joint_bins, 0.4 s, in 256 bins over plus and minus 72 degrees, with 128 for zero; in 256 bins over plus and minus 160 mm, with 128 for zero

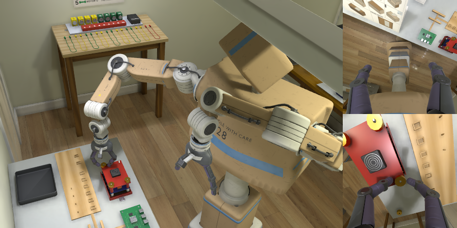R joints 64 77 -97 93 -57 -8 152, 268 -522 914, 0 0 -100, 68 -74 0, 31, tips 0 -24 146, 0 24 147. L joints 129 -12 -95 91 -75 38 -74, 284 -21 1233, 0 0 -100, 0 -100 0, 126, tips 0 75 146, 0 -74 147. Torso joints 663. Base. Camera 925 390 2095, -60 -50 -62, -66 75 5

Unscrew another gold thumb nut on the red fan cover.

128 128 128 128 128 128 128 14 128 135 127 128 119 125 128 128 128 128 128 128 128 255 128 128 128 128 128 128 128 128 128 128
